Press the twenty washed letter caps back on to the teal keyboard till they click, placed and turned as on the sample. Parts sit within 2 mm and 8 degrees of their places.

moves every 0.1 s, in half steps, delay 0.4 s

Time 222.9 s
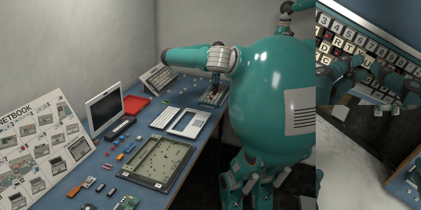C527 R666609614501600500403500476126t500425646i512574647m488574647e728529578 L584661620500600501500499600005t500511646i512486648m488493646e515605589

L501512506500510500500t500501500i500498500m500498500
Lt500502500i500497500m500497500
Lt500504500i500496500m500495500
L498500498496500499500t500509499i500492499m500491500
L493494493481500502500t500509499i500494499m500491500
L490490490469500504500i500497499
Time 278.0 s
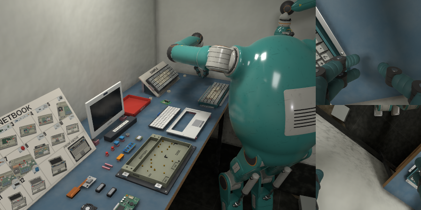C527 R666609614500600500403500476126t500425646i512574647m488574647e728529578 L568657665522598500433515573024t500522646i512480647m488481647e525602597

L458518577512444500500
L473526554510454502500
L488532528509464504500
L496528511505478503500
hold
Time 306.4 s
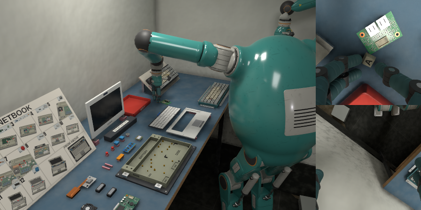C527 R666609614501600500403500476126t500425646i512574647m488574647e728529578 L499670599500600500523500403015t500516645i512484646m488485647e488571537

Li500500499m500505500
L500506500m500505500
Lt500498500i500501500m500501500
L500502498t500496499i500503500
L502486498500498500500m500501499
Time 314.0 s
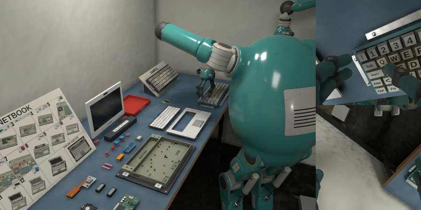C527 R666609614501600500403501476126t500425646i512574647m488574647e727528578 L566661592489598482581520556046t500532646i512469647m488469647e509570583

L488510487500486500500
L495510495
L498510498
L498508498498502500500t500502500
L496508501498520502500
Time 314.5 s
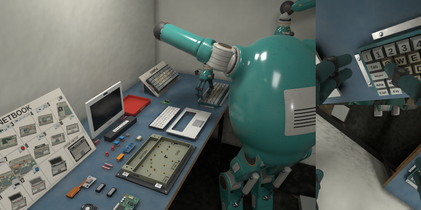C527 R666609614501600500403501476126t500425646i512574647m488574647e727528578 L564662590491598482575519563045t500532646i512469647m488469647e506570580

L495508505498538502500t500504501
L495506505498530502500
Lt500505502
L498502500t500506502
L502498500t500506502
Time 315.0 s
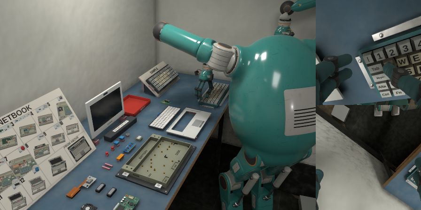C527 R666609614501600500403500476126t500425646i512574647m488574647e727528578 L564662591489598483583519552043t500529644i512469647m488469647e507570581

L511498504500490500500t500506502
L521498508500480500500t500505501
L517500508
L505500503500496502500t500498499
Lt500497499
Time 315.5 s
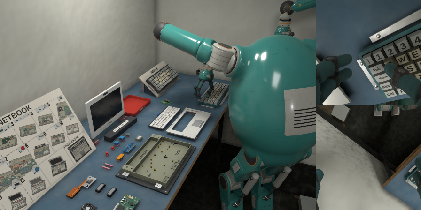C527 R666609614501600500403501476126t500425646i512574647m488574647e727528578 L564661592488598483584519551047t500533646i512469647m488469647e507570581

Lt500497499
L498500498
L491502492e493494493
L484504487e487494485
L488506489e490500490
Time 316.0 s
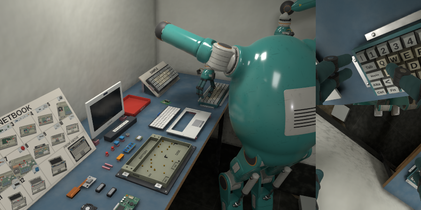C527 R666609614501600500403501476126t500425646i512574647m488574647e727528578 L566661592488598482581520556047t500533646i512469647m488469647e509571583

L495510495t500498500e498504500
L500526500t500499500
L502540502t500501501
L498536498
L491532492t500509504
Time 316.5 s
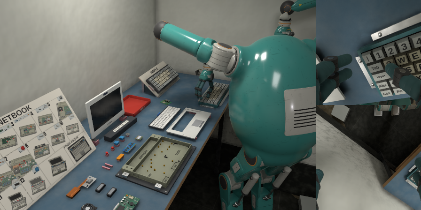C527 R666609614500600500403500476126t500425646i512574647m488574647e727528578 L564662591489598483581519556045t500531645i512469647m488469647e507570581

Lt500512506
Lt500515507
L487526491t500516507
L487512491495500505500t500518507
L487496495498500502500t500520506
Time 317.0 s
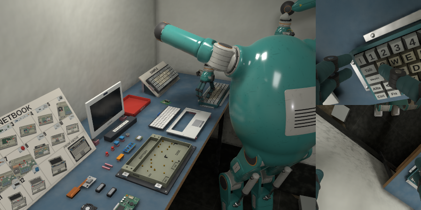C527 R666609614500600500403500476126t500425646i512574647m488574647e727528578 L566664592491599485581516556037t500523641i512469647m488469647e507571581

L487480512509498496500t500519505
L490468531520500490500
L491470533520500490500t500500499
L490486529514500491500t500491497
L492496517507500495500t500490497
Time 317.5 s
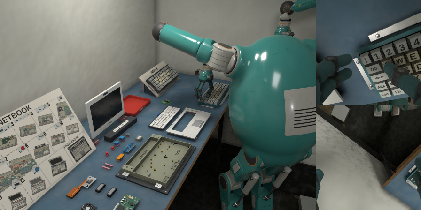C527 R666609614501600500403501476126t500425646i512574647m488574647e727528578 L564661592493599488581512557053t500539648i512469647m488469647e504570577

Lt500493498
hold
hold
L500484500t500504500i500495500m500495500
L500466500t500510500i500490500m500490500e502476490
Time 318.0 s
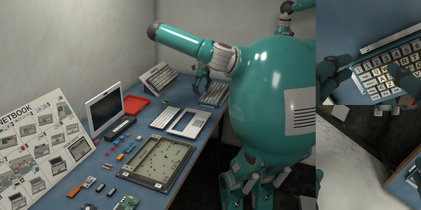C527 R666609614500600500403500476126t500425646i512574647m488574647e728528578 L562657599500600500582500558048t500534646i512469647m488469647e500568570

L502448500t500509500
L502440500500500498500
L500450500
L500466498
L500482500
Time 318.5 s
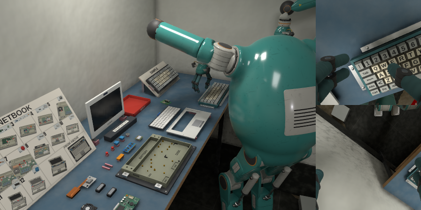C527 R666609614501600500403501476126t500425646i512574647m488574647e727528578 L562650599500600500582500558062t500540645i512462647m488461647e500563568

hold
hold
hold
L509506506498486502500t500496500i500504500m500504500
L518512512498468502500t500495500i500505500m500505500
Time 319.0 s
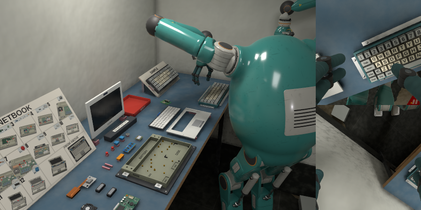C527 R666609614501600500403500476126t500425646i512574647m488574647e727528578 L562642599500600500582500558066t500542645i512459647m488459647e499560564

L527516518495450503500t500495500i500505500m500505500e526498544
L532520523493436503500t500495500i500505500m500505500e534500552
L538522526493424503500t500495500i500505500m500505500e538506555
L540524526494416501500t500499500i500501500m500501500e533508548
L541526527492414498500t500493499i500506499m500506499e532512543
L541526529493414496500t500498500i500502500m500502500e527514536
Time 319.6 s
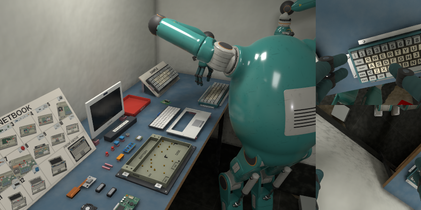C527 R666609614501600500403501476126t500425646i512574647m488574647e728529578 L567644602499600497562503578056t500537645i512464647m488464647e505560574

L539526528493416496500t500494499i500505499m500505499e526514532
L540526526493416494500t500501500i500500501m500500501
L540526526495414493500i500499500
L540524526497414493500m500499500
L536526524497422493500
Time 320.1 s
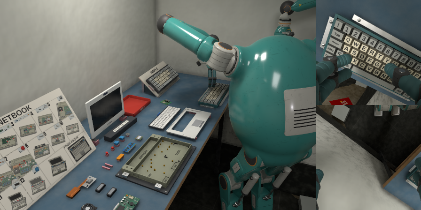C527 R666609614501600500403501476126t500425646i512574647m488574647e728528578 L577650608504600491496509599045t500531645i512469646m488469646e512563583

L531524519499432494500
L520520512499446494500e509504508
L511516506499462496500
L504510503500480498500
hold
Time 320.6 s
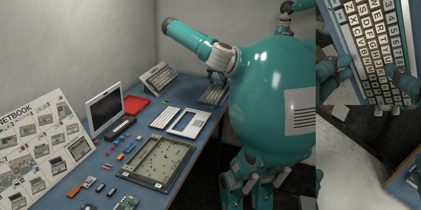C527 R666609614501600500403501476126t500425646i512574647m488574647e728529578 L588657615517598494428517567046t500532645i512469646m488469646e517567590

hold
hold
L513500495
L527502489
L520506492
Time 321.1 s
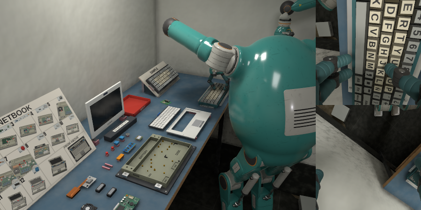C527 R666609614501600500403501476126t500425646i512574647m488574647e728529578 L591661617521598499411520542046t500532645i512469646m488469646e518568591

L507510497
L500516500
L500518500
L500520498t500502501
L500516498t500503502
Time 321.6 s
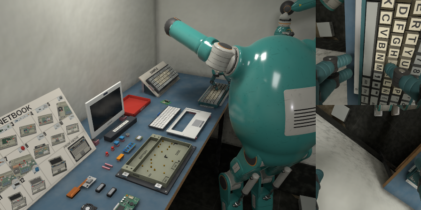C527 R666609614500600500403500476126t500425646i512574647m488574647e728529578 L595662615521598499412520542046t500532645i512469646m488469646e521569593

L502504498t500504503
L498494500t500505503
L482488507t500505502
L469486514
L475490511t500500499
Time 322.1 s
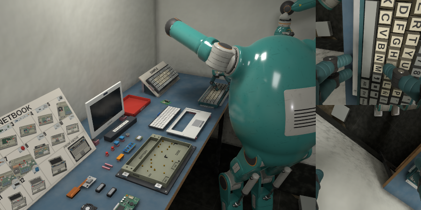C527 R666609614501600500403501476126t500425646i512574647m488574647e727529578 L595663616520598500411518542043t500529644i512469646m488469646e521569593

Lt500498499
hold
hold
L500500500
L502502498
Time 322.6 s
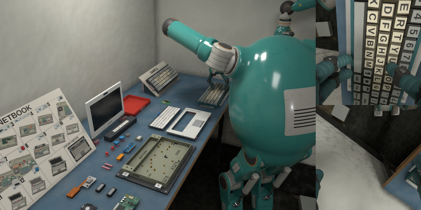C527 R666609614501600500403501476126t500425646i512574647m488574647e728529578 L590660618521598499412520542048t500534646i512469646m488469646e517568590

L516506493
L529512488
L522512490
L509512496
L500522500
L496536499e505516507
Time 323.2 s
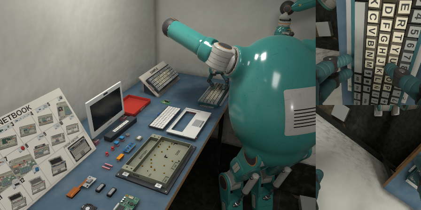C527 R666609614501600500403501476126t500425646i512574647m488574647e728529578 L592660617521598499412520542046t500532645i512469646m488469646e518568591

L498536500
L503530496t500504503
L507512495t500507504
L505494495t500508505
L489486502t500507504
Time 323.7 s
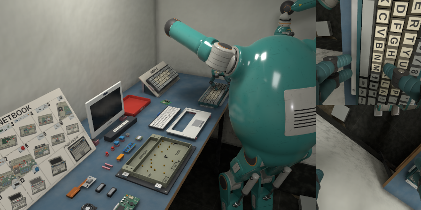C527 R666609613501600500403501476126t500425646i512574647m488574647e727528578 L594663616520598501411517542042t500528643i512469646m488469646e521568593

L473484511t500506502
L478488510t500501500
Lt500498499
Lt500497498
hold
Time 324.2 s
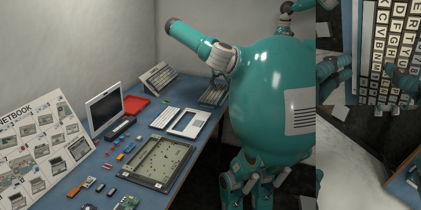C527 R666609614501600500403500476126t500425646i512574647m488574647e728529578 L594661616520598499411518543048t500534647i512469646m488469646e520568592

L500498500t500503499i500496500m500495500
L500480500500500502500t500509500i500490500m500490500
L500458500501500506500
L502438500500500518500i500494500
L504428501501500527500
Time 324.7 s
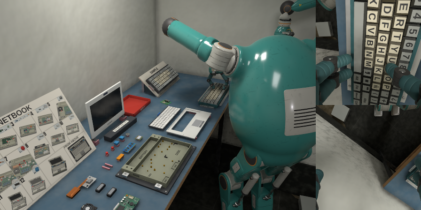C527 R666609614500600500403500476126t500425646i512574647m488574647e728528578 L591660618521598499412520542047t500533645i512469646m488469646e518568590

L506438501501500525500e545442507
L502456498500500520500
L500478498
hold
hold
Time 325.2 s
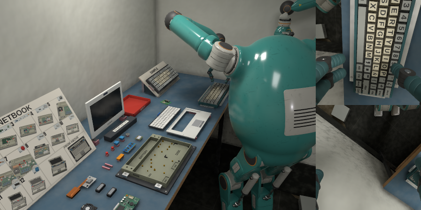C527 R666609614501600500403501476126t500425646i512574647m488574647e727528578 L591647618509600500410508543064t500541645i512460646m488460646e522558590

hold
hold
hold
L500514510501506496500t500495500i500505500m500505500
L502530521500512492500
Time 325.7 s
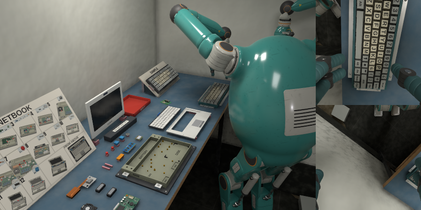C527 R666609614501600500403500476126t500425646i512574647m488574647e728529578 L591641618500600500410500543065t500542645i512460646m488460646e527553591

L504544531498516487500t500495500i500505500m500505500
L504554540497522483500t500495500i500505500m500505500
L504558540498524481500t500495500i500505500m500505500
L503554537497522483500i500503500m500502500
L501544527497518487500t500489498i500508499m500508499
L501532515498512489500t500497500i500502500m500502500
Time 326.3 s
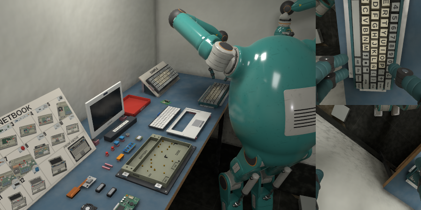C527 R666609614501600500403500476126t500425646i512574647m488574647e728529578 L592649623507600499414507551055t500537645i512464646m488464646e526558593

L501516506499506494500t500501500
Lm500498501
hold
L500502500i500499500
L502502498
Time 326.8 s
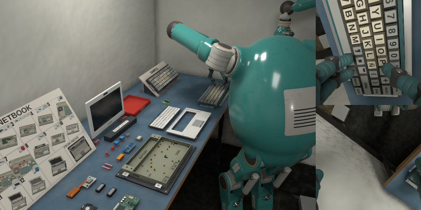C527 R666609614501600500403500476126t500425646i512574647m488574647e728529578 L593661630520598493426520564042t500529645i512470646m488470646e523573596

L510504490
L515506485
L513508488
L505510495
L498522500
L498534502t500501501
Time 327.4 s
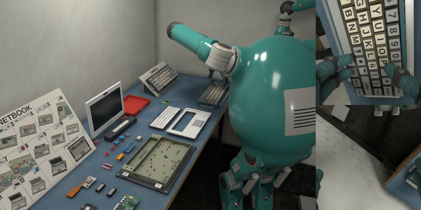C527 R666609614501600500403500476126t500425646i512574647m488574647e728529578 L594661629520598493426520565045t500531645i512469646m488469647e524573596

L500534500t500504502
L503528496t500507503
L506508493t500509504
L506488491t500511505
L505484485t500510504
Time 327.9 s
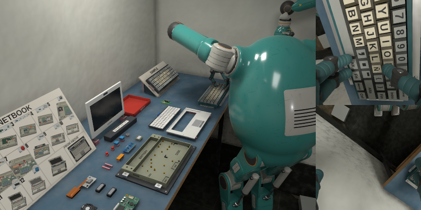C527 R666609613501600500403501476126t500425646i512574647m488574647e727529578 L594663629519598495425517564040t500526642i512469646m488469647e525574597

L503486474t500507502
L504490460t500499499e494484491
L506496452t500496498e494482491
L504502460
L502506472
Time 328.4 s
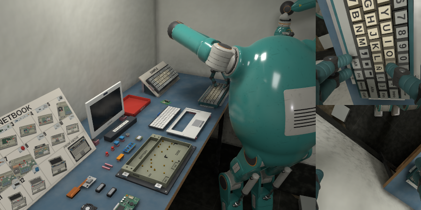C527 R666609614501600500403501476126t500425646i512574647m488574647e728529578 L595661627519598494426519565049t500535647i512469646m488469647e524573596

L501502486t500499500
hold
hold
L510504492
L520508484
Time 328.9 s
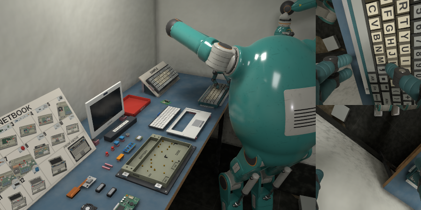C527 R666609614501600500403500476126t500425646i512574647m488574647e728529578 L596660616520598494426519565047t500533645i512469646m488469647e522570594

L515510489
L505512497
L498524500
L498536500
L498536498
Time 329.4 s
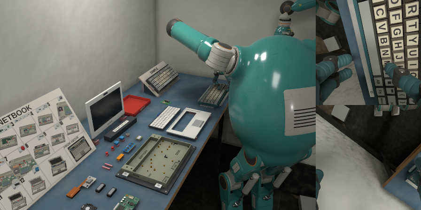C527 R666609614501600500403500476126t500425646i512574647m488574647e728529578 L599661614520598493426520565046t500532646i512469646m488469647e524570595

L503528495t500506503
L506508493t500508504
L504488491t500509505
L491484486t500508504
L472486478
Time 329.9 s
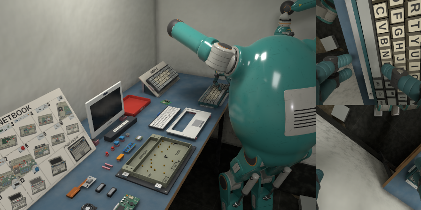C527 R666609613501600500403501476126t500425646i512574647m488574647e727528578 L598663615519598496426517565040t500526642i512469646m488469647e524571596

L452492466t500499499
L439498459t500496498e446486452
L435500458
L439500459
L453502468
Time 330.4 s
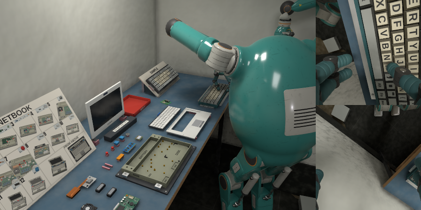C527 R666609614501600500403500476126t500425646i512574647m488574647e728529578 L596660612520598494426519565050t500536647i512469646m488469647e521569593

L468506479
L484504489
L495502497
hold
hold
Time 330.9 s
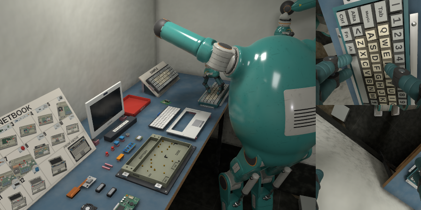C527 R666609614500600500403500476126t500425646i512574647m488574647e728529578 L579660601520598494426519565046t500532645i512469646m488469647e505567578

L509504494
L517506487
L514508491
L505512497
L498524502
L498536502
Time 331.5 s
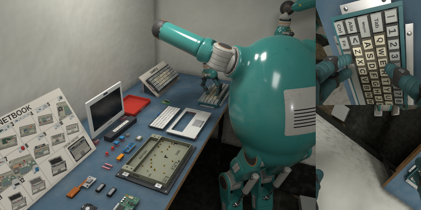C527 R666609614501600500403500476126t500425646i512574647m488574647e728529578 L578661600520598494426519565046t500532645i512469646m488469647e505568578

L500534498t500504502e506516511
L503528495t500507504
L506508493t500509505
L506488491t500511505
L498484489t500510504
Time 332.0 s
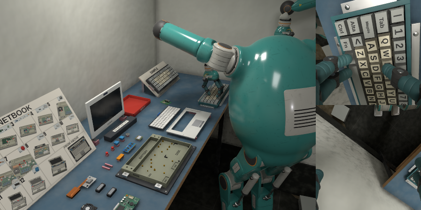C527 R666609613500600500403500476126t500425646i512574647m488574647e727528578 L579663599518598496426517565040t500526642i512469646m488469647e507568580

L489486485
L478492477t500498499
L471498474
L476502477t500496498
L485504485t500498499
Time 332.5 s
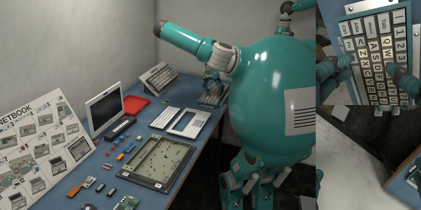C527 R666609614501600500403500476126t500425646i512574647m488574647e728528578 L579661598519598494426519565050t500536647i512469646m488469647e505567578

L491504492
hold
hold
hold
L510502492
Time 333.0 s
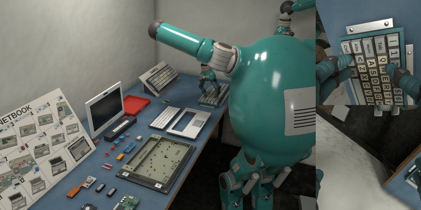C527 R666609614500600500403500476126t500425646i512574647m488574647e727528578 L573661592520598494426519565046t500532645i512469646m488469647e500567571

L520506484
L515510487
L505512495
L498522502e502508509
L498534502e503516513
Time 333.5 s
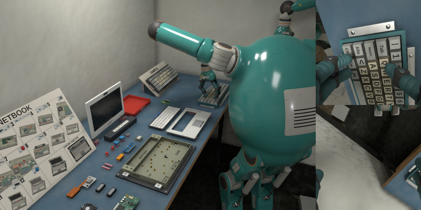C527 R666609614501600500403501476126t500425646i512574647m488574647e727528578 L574661591520598494426519565046t500532645i512469646m488469647e501567571

L500534498t500503502e503520513
L503526495t500506504
L506506493t500508505
L506486493t500510506
L493482507t500509504
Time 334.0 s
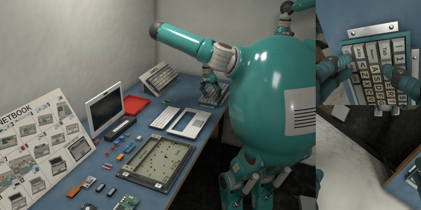C527 R666609613500600500403500476126t500425646i512574647m488574647e727528578 L575663591518598496426516565040t500526642i512469646m488469647e502568574

L478486520t500505502
L481492514t500498499
hold
L500500502t500496498
hold
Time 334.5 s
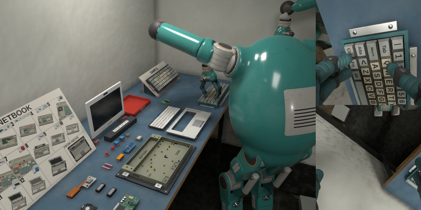C527 R666609614501600500403501476126t500425646i512574647m488574647e728529578 L574660591519598494426518565050t500536647i512469646m488469647e501567572

L500498500t500503499i500496500m500496500
L500484500t500510500i500490500m500490500
L500466500502500502500
L496448499503500507500e503464484
L488434500504500511500e503456476
